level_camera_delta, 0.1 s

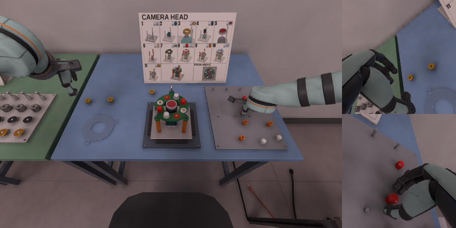R 312 491 361, -1 100 0, 58 1 82, 30, tips 12 18 105, 20 61 105, 5 61 105. L -284 305 315, 0 100 0, 35 0 -94, 25, tips 13 -13 91, 13 -66 91, 5 -36 63. Base. Head 0 48. Camera 508, 0 82 58, 100 0 0

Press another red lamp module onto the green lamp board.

R500500500500500500489t500506500i500496500m500495500 L500500500500500500501t500500500i500500500m500500500 B500500500 E500500
